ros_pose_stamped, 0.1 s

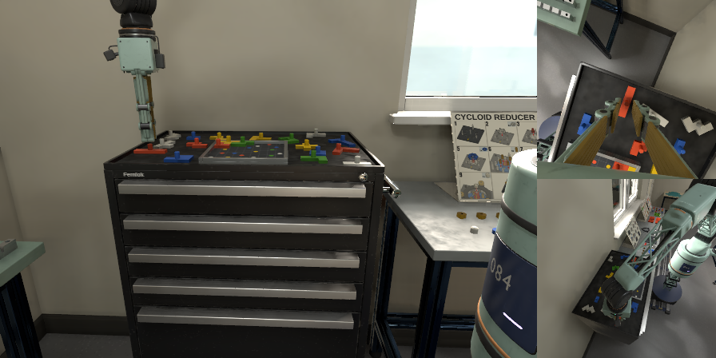R 836 -510 60, 0 0 -100, 22 -98 0, 30. Base. Camera 454 425 232, 5 -95 -31, -100 -5 0
pose: {position: {x: 0.8365, y: -0.5099, z: 0.0603}, orientation: {x: -0.994, y: -0.110, z: 0.001, w: 0.001}}
gripper: {position: 0.0296}
base: {forward: 0.0000, left: 0.0000, turn_left: 0.000}

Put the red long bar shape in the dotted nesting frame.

pose: {position: {x: 0.8365, y: -0.5099, z: 0.0543}, orientation: {x: -0.994, y: -0.110, z: -0.001, w: 0.001}}
